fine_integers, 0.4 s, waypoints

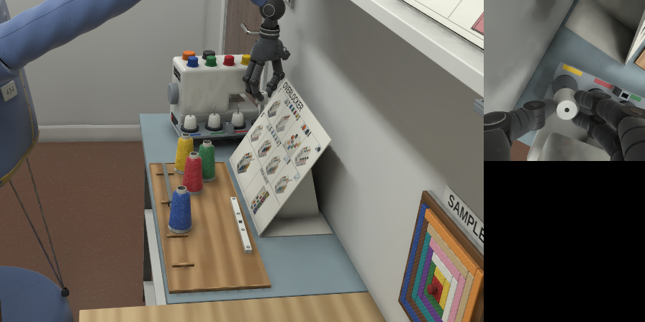R 850 208 174, -1 1 -100, -76 -65 0, 21, tips 0 -22 176, 15 22 177, -15 21 177. Base. Camera 786 -1751 905, 1 90 -45, 100 3 8
84986,20816,17379,-28563,13049,186,2111,0,-2224,17557,1517,2175,17713,-1517,2100,17718,0,0,0

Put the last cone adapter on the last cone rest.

85025,20829,16862,-28562,13054,173,558,0,-1176,17148,1517,1353,17476,-1517,1192,17414,-5,-4,0
